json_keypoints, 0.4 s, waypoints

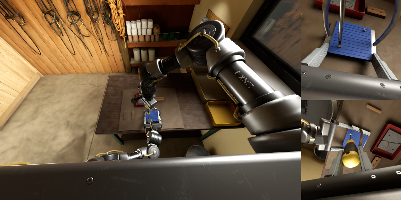R 474 -4 216, 0 0 -100, 82 57 0, 32. L 458 -33 34, 82 0 -57, 1 -100 0, 101. Base. Head -2 55. Camera 122 -3 817, 57 -2 -82, -4 -100 0
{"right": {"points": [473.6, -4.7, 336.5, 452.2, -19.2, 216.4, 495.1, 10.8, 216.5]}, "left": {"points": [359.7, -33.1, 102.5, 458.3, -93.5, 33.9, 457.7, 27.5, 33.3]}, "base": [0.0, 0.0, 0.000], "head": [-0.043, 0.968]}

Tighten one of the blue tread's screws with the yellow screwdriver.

{"right": {"points": [473.8, -4.8, 332.7, 465.5, -10.1, 212.7, 482.3, 1.5, 212.8]}, "left": {"points": [359.5, -32.9, 102.6, 457.6, -88.5, 33.4, 457.7, 22.9, 33.8]}, "base": [0.0, 0.0, 0.001]}
